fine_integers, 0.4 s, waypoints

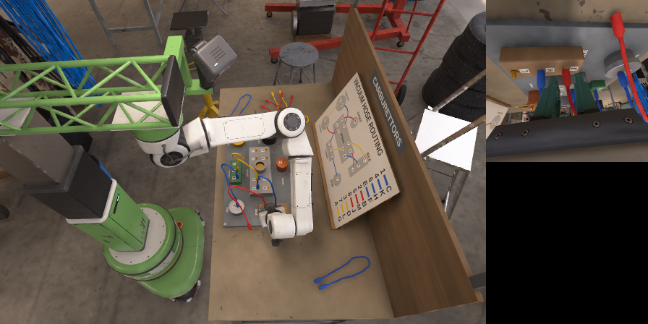R 621 -43 82, -17 61 -78, -96 -27 0, 26. Base. Camera 592 -495 1125, -5 55 -84, 100 0 -7
62068,-4324,8234,-20943,15973,7431,2556,0,0,0

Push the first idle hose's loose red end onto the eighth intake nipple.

58336,-8176,11035,-20829,17234,5293,2956,9,1,3
